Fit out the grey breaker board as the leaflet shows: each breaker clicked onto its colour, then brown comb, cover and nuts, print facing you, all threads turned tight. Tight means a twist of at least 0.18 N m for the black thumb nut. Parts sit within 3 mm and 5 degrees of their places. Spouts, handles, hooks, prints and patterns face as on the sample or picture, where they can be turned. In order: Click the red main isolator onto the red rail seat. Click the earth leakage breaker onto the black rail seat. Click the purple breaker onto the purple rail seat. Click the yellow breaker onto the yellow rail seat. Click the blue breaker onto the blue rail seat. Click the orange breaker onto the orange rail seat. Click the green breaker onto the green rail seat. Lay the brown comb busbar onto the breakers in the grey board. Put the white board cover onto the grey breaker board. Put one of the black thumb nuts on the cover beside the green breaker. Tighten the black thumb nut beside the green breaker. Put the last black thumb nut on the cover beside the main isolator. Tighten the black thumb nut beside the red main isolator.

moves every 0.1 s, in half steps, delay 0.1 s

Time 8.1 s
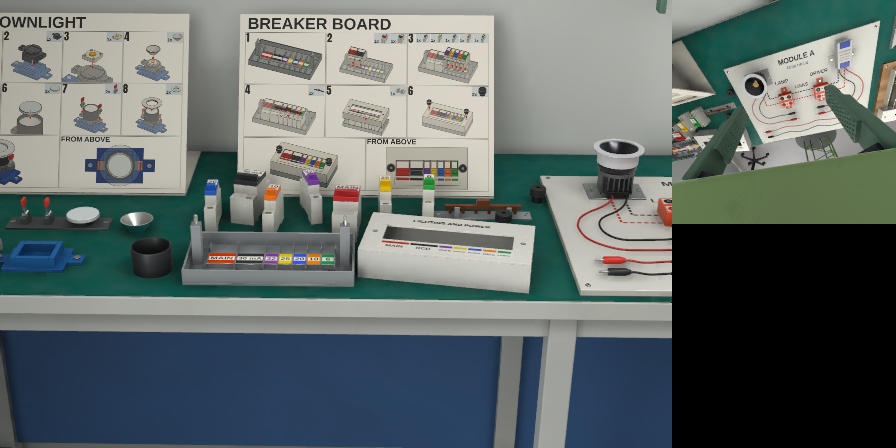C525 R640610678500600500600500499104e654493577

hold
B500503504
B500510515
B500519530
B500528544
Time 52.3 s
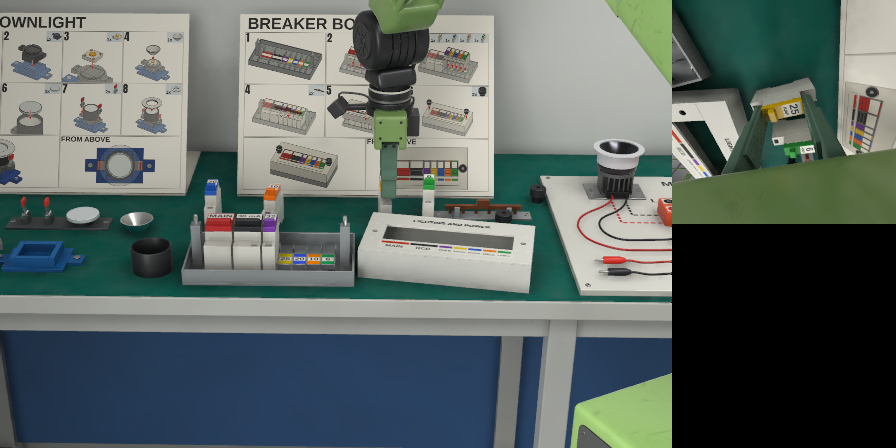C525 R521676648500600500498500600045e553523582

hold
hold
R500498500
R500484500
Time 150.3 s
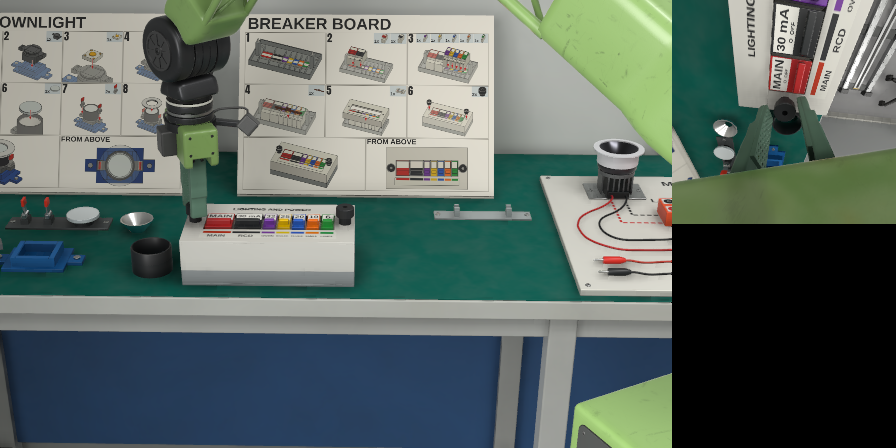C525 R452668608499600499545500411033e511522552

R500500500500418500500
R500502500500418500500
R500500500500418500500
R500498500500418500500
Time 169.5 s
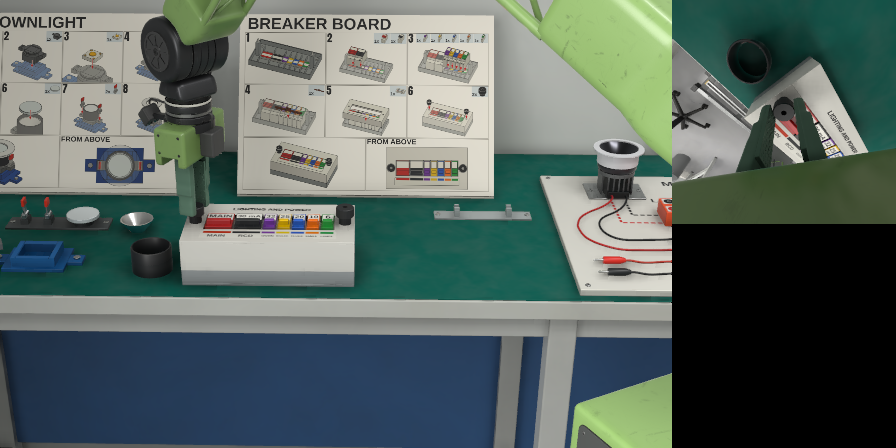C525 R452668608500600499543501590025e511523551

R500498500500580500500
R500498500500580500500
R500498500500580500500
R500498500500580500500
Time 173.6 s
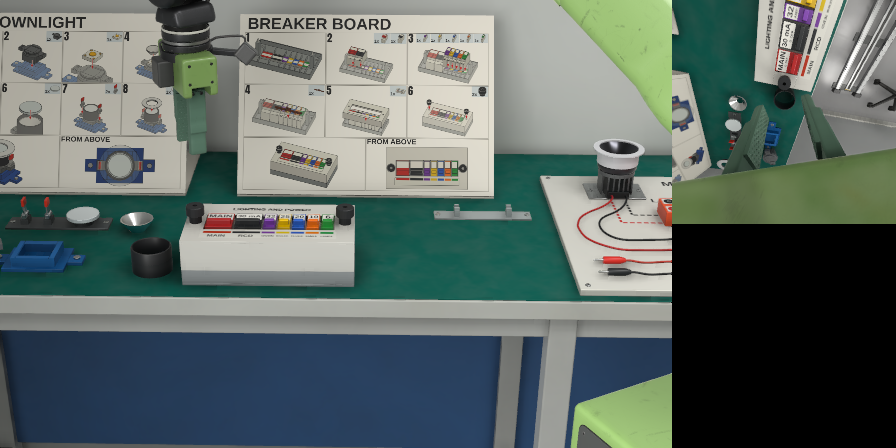C525 R452643608499600500544500410044e517508545

hold
hold
hold
hold
hold
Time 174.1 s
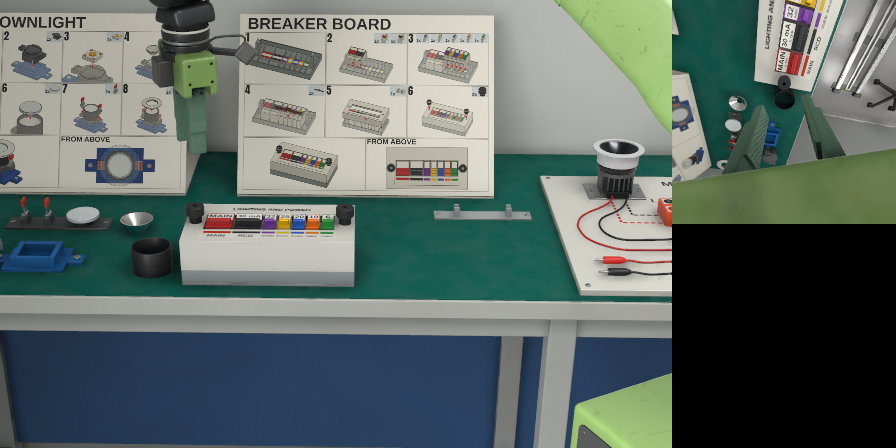C525 R452643608499600500544500410044e517508545

hold
hold
hold
hold
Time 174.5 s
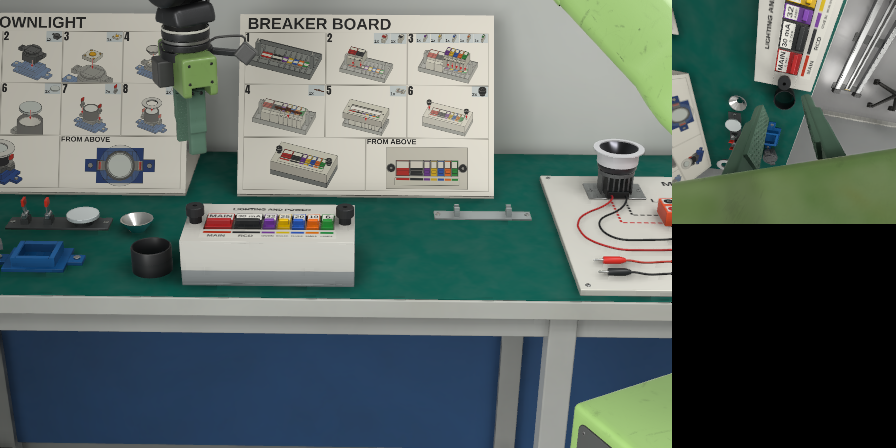C525 R452643608499600500544500410044e517508545

done
